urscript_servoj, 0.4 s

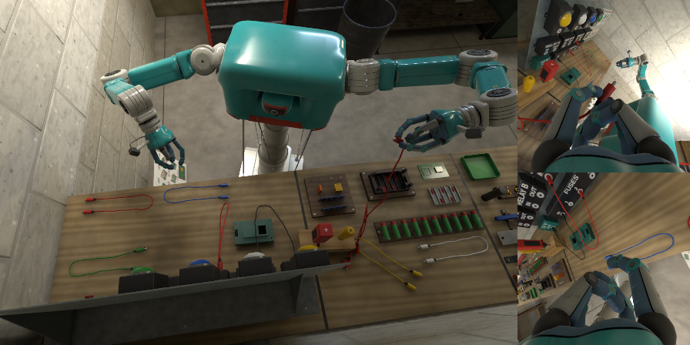R joints 41 73 -8 124 -87 84 25, 432 -281 1109, 43 43 -79, -73 -35 -59, 0, tips 0 22 80, 15 0 123, 0 -7 98, -15 0 123. L joints 125 118 -97 112 -15 60 -51, 358 323 1311, 37 -87 -31, 12 -29 95, 0, tips 0 -22 80, 11 0 123, 0 8 98, -10 0 122. Torso joints 443. Base. Camera 755 34 1860, -41 -6 -91, -17 98 1
servoj([0.7206, 1.2751, -0.1350, 2.1609, -1.5153, 1.4579, 0.4329]) # right
rq_move(255) # right
set_thumb([0.000, 0.022, 0.080]) # right
set_index([0.015, 0.000, 0.123]) # right
set_middle([0.000, -0.007, 0.098]) # right
set_ring([-0.015, 0.000, 0.123]) # right
servoj([2.1863, 2.0623, -1.6986, 1.9626, -0.2702, 1.0487, -0.8906]) # left
rq_move(255) # left
set_thumb([0.000, -0.022, 0.080]) # left
set_index([0.011, 0.000, 0.123]) # left
set_middle([0.000, 0.008, 0.098]) # left
set_ring([-0.010, 0.000, 0.122]) # left
set_torso([0.443])
set_base([0.000, 0.000, 0.0000])

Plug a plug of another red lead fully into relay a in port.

servoj([0.7200, 1.2749, -0.1349, 2.1601, -1.5153, 1.4577, 0.4318]) # right
set_thumb([0.000, 0.024, 0.085]) # right
set_middle([0.000, -0.017, 0.087]) # right
set_ring([-0.014, 0.000, 0.123]) # right
servoj([2.1887, 2.0414, -1.6857, 1.9410, -0.2704, 1.0533, -0.8755]) # left
set_thumb([0.000, -0.023, 0.085]) # left
set_index([-0.001, 0.000, 0.116]) # left
set_middle([0.000, 0.016, 0.087]) # left
set_ring([0.005, 0.000, 0.114]) # left
set_base([0.000, 0.000, 0.0005])
